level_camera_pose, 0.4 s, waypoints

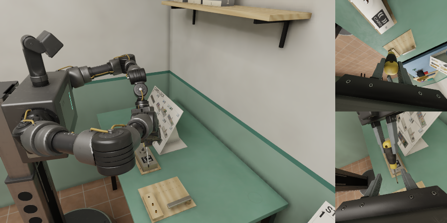R -99 629 867, -15 75 64, 97 1 23, 53. L -111 636 955, 12 83 -55, 90 -32 -30, 32. Base. Camera 874, 0 48 88, 100 -1 0
R475657467485575564597501523053 L472659489512583445590468470032 B500500500

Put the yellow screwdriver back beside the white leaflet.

R476657471484571569597500523053 L472660489514575435598498518000
